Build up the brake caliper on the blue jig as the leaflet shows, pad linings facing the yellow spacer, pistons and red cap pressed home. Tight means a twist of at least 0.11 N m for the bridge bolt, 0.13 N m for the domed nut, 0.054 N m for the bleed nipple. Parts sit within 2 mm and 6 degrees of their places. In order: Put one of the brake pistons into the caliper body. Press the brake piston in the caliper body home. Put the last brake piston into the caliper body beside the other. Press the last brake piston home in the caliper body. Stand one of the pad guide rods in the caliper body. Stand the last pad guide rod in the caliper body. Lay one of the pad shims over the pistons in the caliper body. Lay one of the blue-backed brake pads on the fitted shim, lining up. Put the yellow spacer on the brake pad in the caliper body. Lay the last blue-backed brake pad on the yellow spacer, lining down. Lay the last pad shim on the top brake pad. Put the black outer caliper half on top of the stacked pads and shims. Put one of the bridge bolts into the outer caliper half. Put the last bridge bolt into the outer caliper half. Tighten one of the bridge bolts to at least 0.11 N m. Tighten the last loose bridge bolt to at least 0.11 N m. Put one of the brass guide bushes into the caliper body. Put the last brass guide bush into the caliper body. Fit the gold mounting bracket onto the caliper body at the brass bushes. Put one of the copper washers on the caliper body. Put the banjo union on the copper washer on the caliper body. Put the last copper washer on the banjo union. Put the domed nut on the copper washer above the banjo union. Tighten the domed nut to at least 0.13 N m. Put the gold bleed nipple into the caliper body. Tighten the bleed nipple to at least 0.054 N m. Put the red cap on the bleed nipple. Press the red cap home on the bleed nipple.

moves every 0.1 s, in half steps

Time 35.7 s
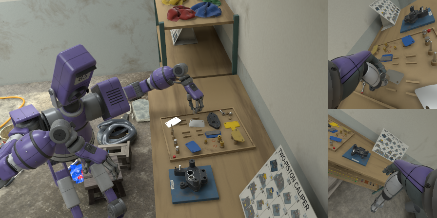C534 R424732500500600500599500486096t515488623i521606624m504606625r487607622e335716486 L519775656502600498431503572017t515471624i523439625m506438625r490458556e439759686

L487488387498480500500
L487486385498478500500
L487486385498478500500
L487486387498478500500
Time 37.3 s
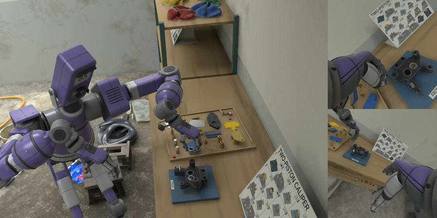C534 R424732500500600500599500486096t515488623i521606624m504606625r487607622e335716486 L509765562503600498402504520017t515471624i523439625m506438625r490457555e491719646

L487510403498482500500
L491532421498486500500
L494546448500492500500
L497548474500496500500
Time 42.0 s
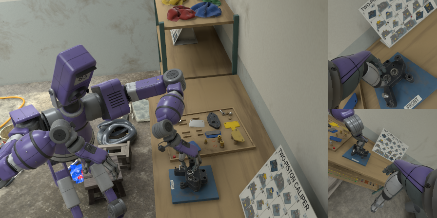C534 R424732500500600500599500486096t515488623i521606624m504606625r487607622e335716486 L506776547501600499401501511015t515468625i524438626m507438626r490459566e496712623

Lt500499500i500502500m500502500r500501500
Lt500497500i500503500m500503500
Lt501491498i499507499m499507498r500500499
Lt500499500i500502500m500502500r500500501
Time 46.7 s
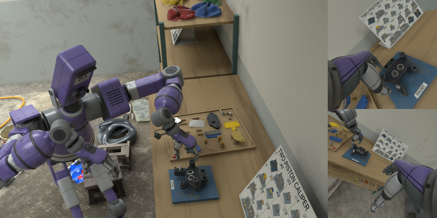C534 R424732500501600500599500486096t515488623i521606624m504606625r487607622e335716486 L504769557501600500405501530041t515493624i515417625m506457575r490460566e493716639

L478504591500550498500t500487500i500512500
L478504591498550498500t500490500i500512500
L480506589498550498500t500491500i500512500e413608615
L480506589500550498500t500491500i500510500
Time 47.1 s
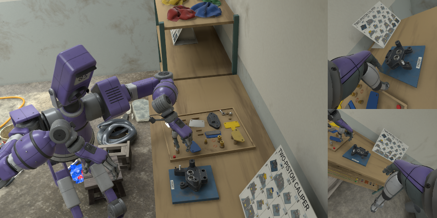C534 R424732500501600500599500486096t515488623i521606624m504606625r487607622e335716486 L500770575502600498421503561020t515479624i515432625m506457574r490460566e480737666

L481506593500552498500t500490500i500505500m500499500
L481506593498552500500t500499499i500503499
L483506593498552500500t501490497i502512496m500500498r500500498
L482506591500550500500t500497500i500501500m499500500r500501500
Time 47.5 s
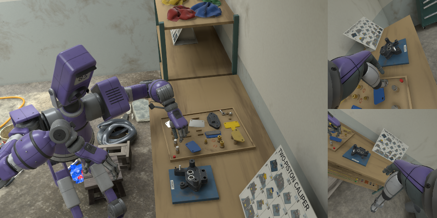C534 R424732500501600500599500486096t515488623i521606624m504606625r487607622e335716486 L496771594503600495448505585009t515472624i516440624m506456574r490460566e458754680

L481506593500552498500t501493499i501504499m500500499r500500499
L480506591500552500500t501487496i502510496m500500497r500500498
L482504591498550500500t499500501i499497501m500500501r500500501
L483504582498546500500t500496499i500503499m500501500r500500501
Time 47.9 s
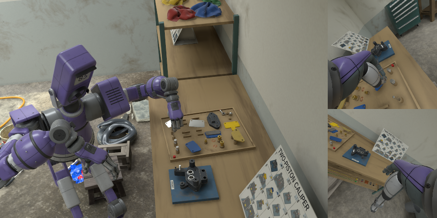C534 R424732500501600500599500486096t515488623i521606624m504606625r487607622e335716486 L492772612502600493481507598000t516461622i517448622m506457572r490460564e443761684

L487504564500538500500t499507503i498491504m500500502r500500502
L491502543502526502500i499495502
L497502525502514502500i499494502
L499502512502506502500
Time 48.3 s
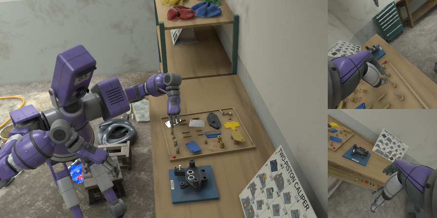C534 R424732500500600500599500486096t515488623i521606624m504606625r487607622e335716486 L490772622501600492501508600004t515467624i516439626m506457574r490460566e439762685

L500502504502504502500
L500500502
hold
hold
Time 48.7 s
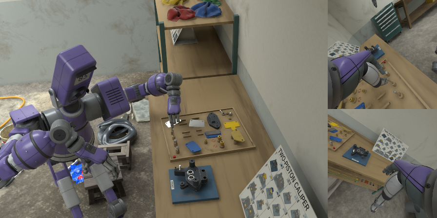C534 R424732500500600500599500486096t515488623i521606624m504606625r487607622e335716486 L489772623500600493503507600005t515468624i516439626m506456574r490460566e440761685

hold
L500516500
L500530500498500500500
L500536500
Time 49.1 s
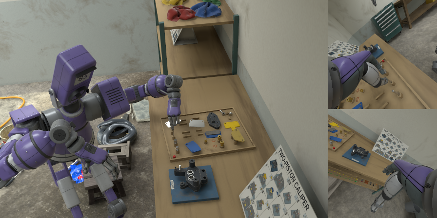C534 R424732500500600500599500486096t515488623i521606624m504606625r487607622e335716486 L489776623500600492503508600005t515468625i516439626m506456574r490460566e438763685

L502534500
L502532500
L500530500
L498528500
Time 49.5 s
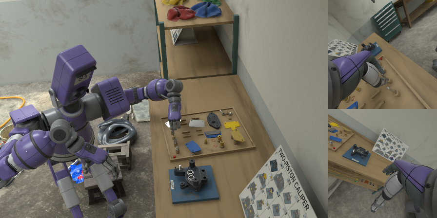C534 R424732500500600500599500486096t515488623i521606624m504606625r487607622e335716486 L490783623500600492503508600005t515468625i516439626m506456574r490460566e436765684

L500526500
L500516500
L500506500
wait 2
Lt500494500i500505500
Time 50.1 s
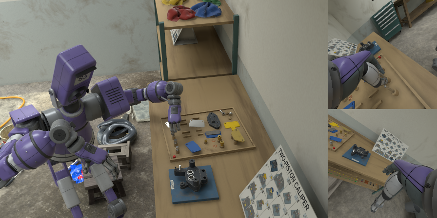C534 R424732500500600500599500486096t515488623i521606624m504606625r487607622e335716486 L490786623500600492503508600005t515468625i516439626m506456574r490460566e434766684

hold
Lt500494500i501506500
Lt500495500i501506500
Lt500495500i501506500
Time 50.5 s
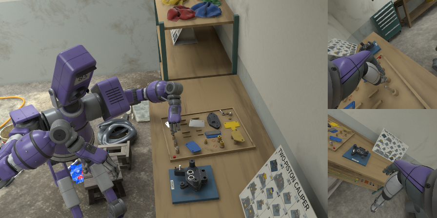C534 R424732500500600500599500486096t515488623i521606624m504606625r487607622e335716486 L490785623500600492503508600000t515462625i516444626m506456574r490460566e434766684

Lt500496498i500504498
Lt501493497i501507497m500500497r500500497
hold
L500494500t501490498i501509498m500500497r500500497
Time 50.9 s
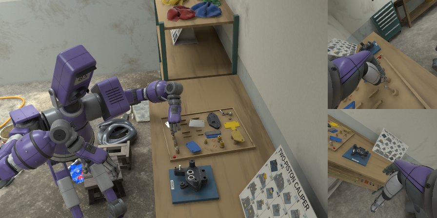C534 R424732500500600500599500486096t515488623i521606624m504606625r487607622e335716486 L490785623500600492503508600000t515461624i516445626m506456572r490460564e434766684

L500484500t501491498m500500497r500500497
L500474500i502510497m500500497
L500466500t501493498i501509497m500500497r500500497
L500468500t501494498i501507497m500500497r500499498
